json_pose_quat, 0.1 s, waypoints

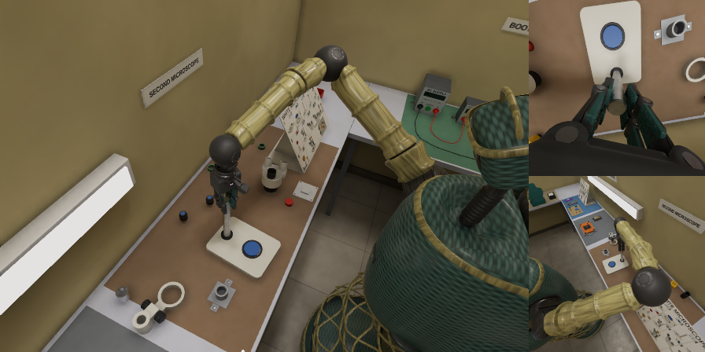R 688 -12 207, 0 0 -100, 61 80 0, 22. Base. Camera 445 590 1020, 14 -68 -72, -96 -28 7
{"arm": {"position": [0.688, -0.012, 0.207], "rotation": [0.000, 0.320, 0.948, 0.002], "gripper": 0.022}, "base": [0.000, 0.000, 0.000]}

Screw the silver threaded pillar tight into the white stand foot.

{"arm": {"position": [0.688, -0.012, 0.208], "rotation": [0.001, 0.442, 0.897, -0.001], "gripper": 0.013}, "base": [0.000, 0.000, -0.001]}
